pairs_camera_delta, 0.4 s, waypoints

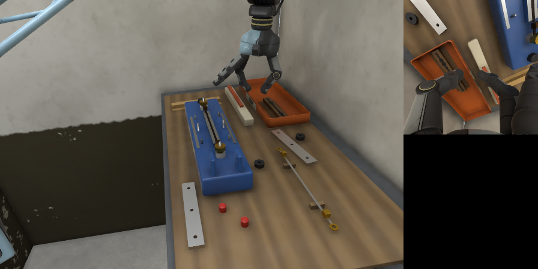R 173 -154 894, 1 85 53, -94 -17 30, 28, tips 0 -27 176, 30 122 159, 0 24 178, -30 125 157. Camera 455, -7 -86 -50

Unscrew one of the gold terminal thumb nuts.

position x=-80 y=+9 z=-8 rotation rx=+1.3 ry=+25.6 rz=+13.8 grip=+1 thumb thumb_x=+0 thumb_y=+1 thumb_z=+0 index index_x=+0 index_y=+3 index_z=-3 middle middle_x=+0 middle_y=-1 middle_z=+0 ring ring_x=+0 ring_y=+0 ring_z=+0
